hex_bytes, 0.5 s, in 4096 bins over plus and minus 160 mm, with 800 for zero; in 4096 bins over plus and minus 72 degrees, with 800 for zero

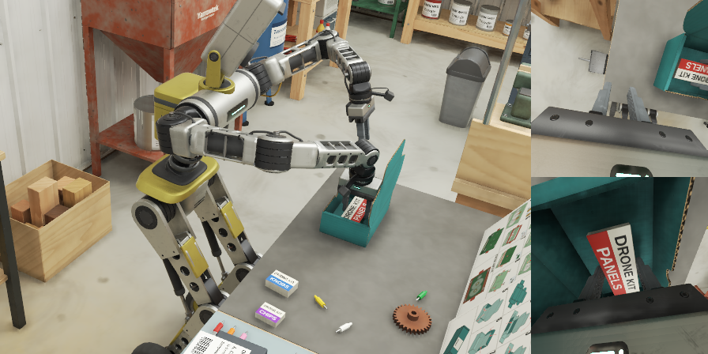R 347 984 1449, 8 98 17, -90 0 44, 54. L 384 878 1688, 23 97 -11, -44 0 -90, 29. Base. Camera 1020, 5 53 85, 100 -9 0

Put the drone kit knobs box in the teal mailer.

7F07FF7C6800800800636800800800800800800BB9800800800
